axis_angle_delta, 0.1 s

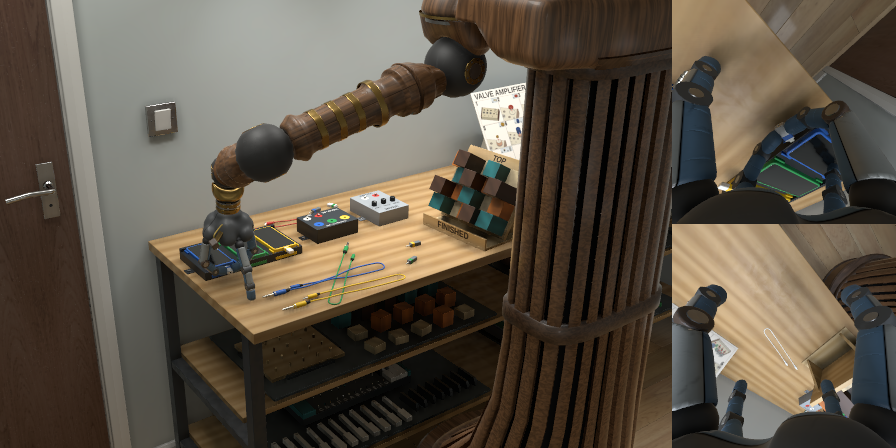R 411 -497 283, 0 0 -100, 0 100 0, 195, tips 0 -110 179, 109 0 179, 0 109 179, -109 0 179. L 517 574 27, 12 0 -99, -1 100 0, 11, tips 0 15 162, 116 0 177, 2 -16 162, -127 0 172. Base. Camera -1158 1356 938, 77 -51 -39, -55 -83 -1

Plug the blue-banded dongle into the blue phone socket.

right position: 0.1 0.0 0.0; index: 0.0 0.0 0.0; middle: 0.0 0.0 0.0; ring: 0.0 0.0 0.0
left position: 0.0 0.0 -0.6; rotation: -0.12 -0.99 -0.12 0.5; gripper: 0.0; thumb: -0.1 -0.3 -0.2; index: 0.5 0.0 -0.3; middle: -0.1 0.3 -0.1; ring: -0.5 0.0 -0.4
base: 0.0 0.0 0.0
